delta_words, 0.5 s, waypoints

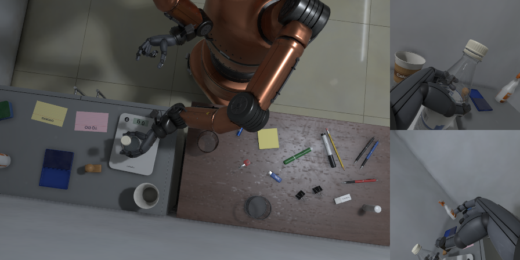R -144 1129 389, -35 -1 -94, -94 -1 35, 41, tips 13 2 105, 13 76 105, 5 36 62, -8 34 55. L -241 1274 141, -97 21 7, 8 2 100, 45, tips 12 -12 104, 18 -74 107, 3 -64 106, -12 -69 103. Camera 2216, 0 99 15, 100 0 0

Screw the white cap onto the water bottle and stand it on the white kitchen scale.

R right 0 open 1t500500500i500500500m500500500r500500500 L right 1 down 6 tipaway 0 close 16t502475496i500511501m501516494r500502500
